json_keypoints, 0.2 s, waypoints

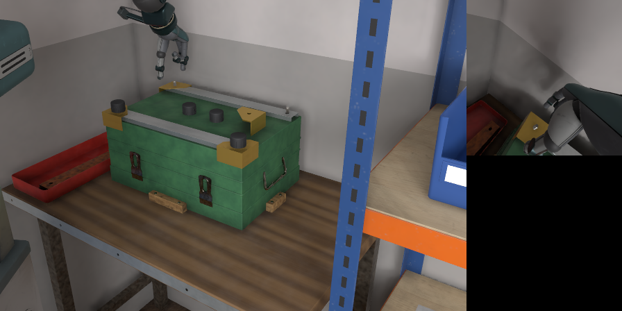R 674 -186 224, 4 13 -99, 87 -48 -3, 50, tips 15 2 124, 15 91 126, 6 44 74. Base. Camera -583 -465 634, 88 9 -46, 9 -100 -1
{"arm": {"points": [670.1, -201.5, 342.7, 643.8, -169.4, 224.8, 704.8, -203.1, 222.7], "thumb": [14.6, 2.3, 124.4], "index": [14.8, 90.6, 125.5], "middle": [6.1, 43.5, 74.1]}, "base": [0.0, 0.0, 0.000]}

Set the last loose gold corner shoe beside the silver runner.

{"arm": {"points": [649.2, -217.7, 357.0, 622.0, -189.5, 238.3, 683.2, -222.8, 236.9], "thumb": [14.7, 1.8, 124.4], "index": [14.8, 91.5, 125.5], "middle": [6.2, 43.6, 73.6]}}
